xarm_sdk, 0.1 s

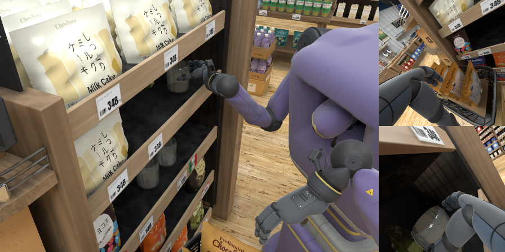R 469 -451 333, 76 -62 -21, -63 -78 0, 83, tips 17 -20 100, 26 97 104, 7 97 104. L 467 189 255, 0 0 -100, -100 0 0, 83, tips 17 11 104, 26 -92 107, 7 -92 107. Camera 799 542 808, -27 -78 -56, -95 32 1
right.set_servo_cartesian([468.5, -451.3, 332.5, 179.7, -78.1, -38.7])
right.set_gripper_position(850)
right.move_thumb(16.9, -19.9, 99.8)
right.move_index(26.3, 97.3, 104.0)
right.move_middle(7.2, 97.3, 104.0)
left.set_servo_cartesian([466.6, 189.2, 254.7, -179.9, -0.2, -89.9])
left.set_gripper_position(850)
left.move_thumb(16.8, 10.8, 104.2)
left.move_index(26.3, -91.8, 106.6)
left.move_middle(7.2, -91.8, 106.6)

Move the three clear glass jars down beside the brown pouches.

right.set_servo_cartesian([488.2, -467.6, 330.9, 179.9, -78.1, -38.8])
right.move_thumb(16.9, -14.6, 102.2)
right.move_index(26.3, 85.2, 106.4)
right.move_middle(7.2, 85.2, 106.4)
left.set_servo_cartesian([466.5, 189.1, 254.9, -179.9, -0.2, -89.9])
